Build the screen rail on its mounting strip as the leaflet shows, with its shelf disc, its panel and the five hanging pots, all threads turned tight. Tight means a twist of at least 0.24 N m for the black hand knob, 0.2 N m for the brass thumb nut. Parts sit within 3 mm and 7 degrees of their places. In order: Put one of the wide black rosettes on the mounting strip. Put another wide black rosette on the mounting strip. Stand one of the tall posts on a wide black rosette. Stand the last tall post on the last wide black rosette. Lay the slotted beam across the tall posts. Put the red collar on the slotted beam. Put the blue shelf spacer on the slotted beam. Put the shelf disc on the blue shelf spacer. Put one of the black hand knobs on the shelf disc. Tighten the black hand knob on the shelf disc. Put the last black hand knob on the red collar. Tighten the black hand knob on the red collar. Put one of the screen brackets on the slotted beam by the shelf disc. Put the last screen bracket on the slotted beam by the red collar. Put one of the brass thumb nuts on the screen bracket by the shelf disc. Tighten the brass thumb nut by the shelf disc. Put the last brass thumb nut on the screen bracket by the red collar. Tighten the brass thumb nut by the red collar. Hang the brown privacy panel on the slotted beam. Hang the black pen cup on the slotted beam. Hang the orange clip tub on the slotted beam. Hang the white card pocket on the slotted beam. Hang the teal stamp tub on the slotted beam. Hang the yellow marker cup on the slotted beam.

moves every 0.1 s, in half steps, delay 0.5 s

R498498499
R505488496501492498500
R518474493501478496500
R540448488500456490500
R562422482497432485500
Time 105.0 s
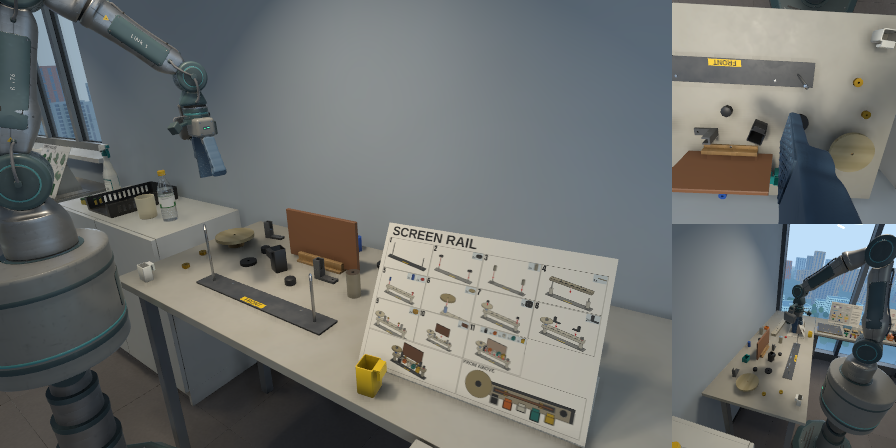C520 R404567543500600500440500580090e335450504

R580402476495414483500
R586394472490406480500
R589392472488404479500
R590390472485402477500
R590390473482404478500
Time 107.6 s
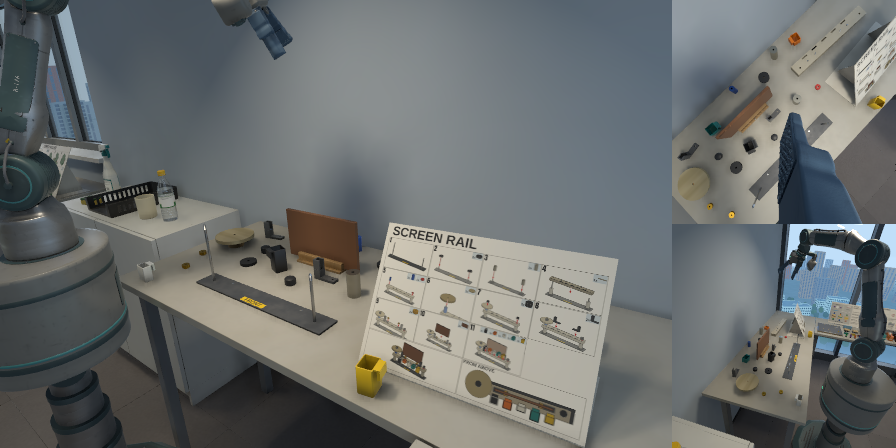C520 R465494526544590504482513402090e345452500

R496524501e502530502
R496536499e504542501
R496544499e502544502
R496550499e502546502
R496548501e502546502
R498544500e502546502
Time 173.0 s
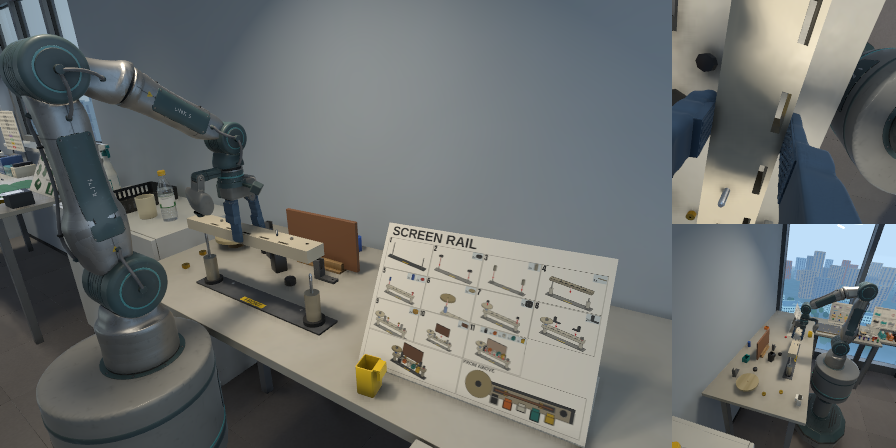C520 R429602509500600501436500423056e376495441

R499498508
R494496505
hold
hold
hold
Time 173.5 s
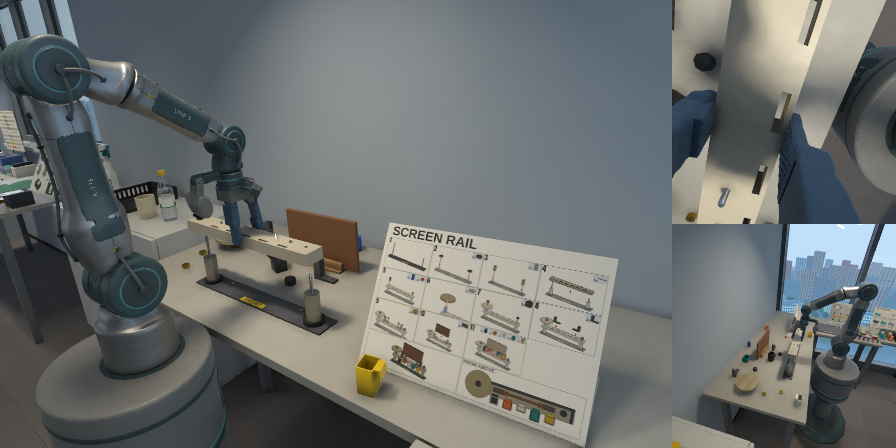C520 R428603509500600501436500423056e376495442

R497492503500498497500
R501490502
R503492503
R504498505
R499502498
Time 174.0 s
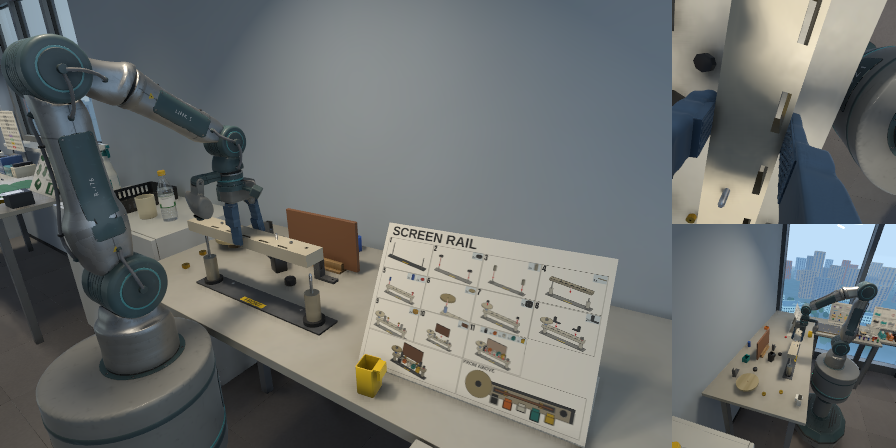C520 R429604509500600501436500423056e377495442

R494504492
R495502497
R501502504
R502502506
R498502501
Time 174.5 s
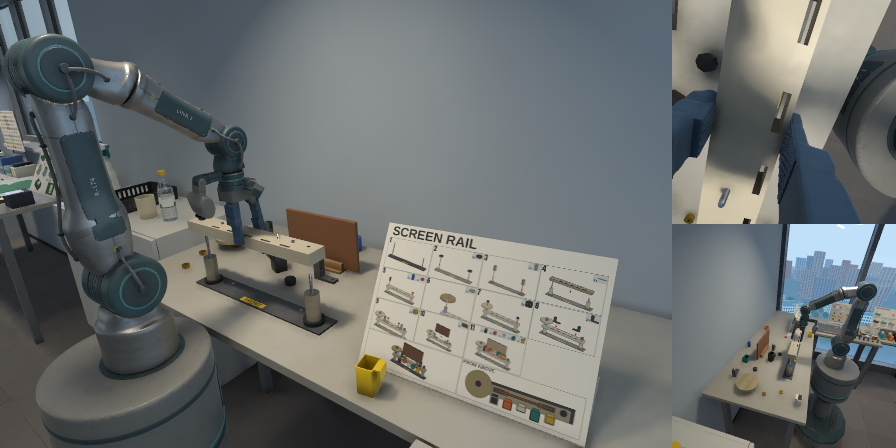C520 R429604510500600500437500422056e377495443

R496498498
R496496498
hold
hold
R497484500498500494500
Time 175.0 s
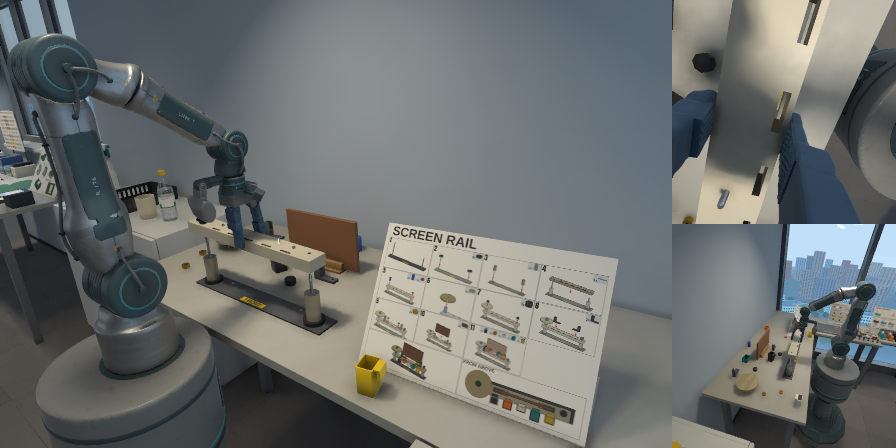C520 R429606510500600500437500422056e378495444

R498474501495500491500
R501478504
R502492506
R499498498
R492498491
R495498497500502497500
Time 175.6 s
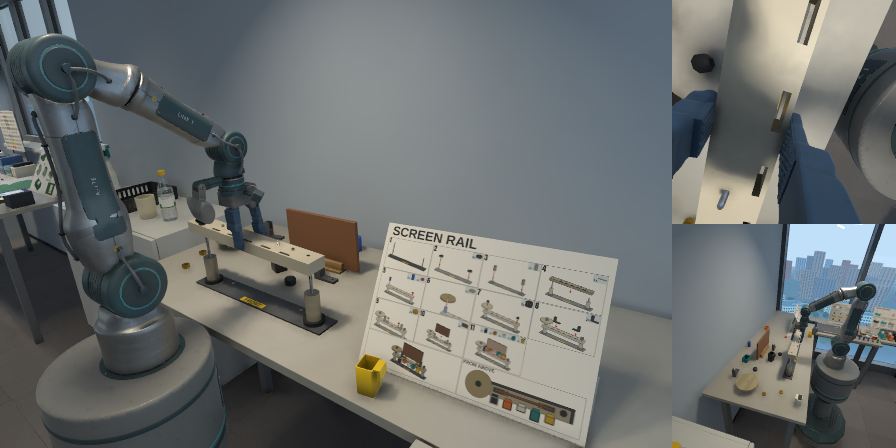C520 R429606509501600500436501423056e377495443

R502498506
R501500504
R492500496500500497500
R491498495
R498498501
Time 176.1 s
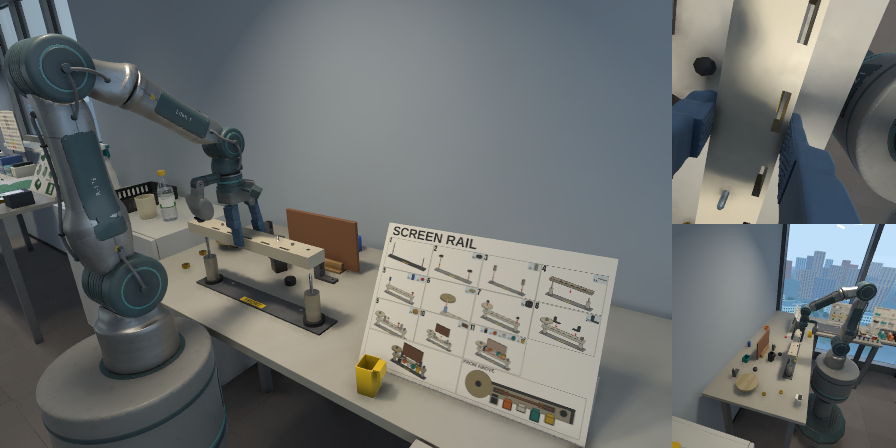C520 R429605509503600498436501423056e377495443

hold
hold
hold
R497484500498500494500
R498476501495500491500
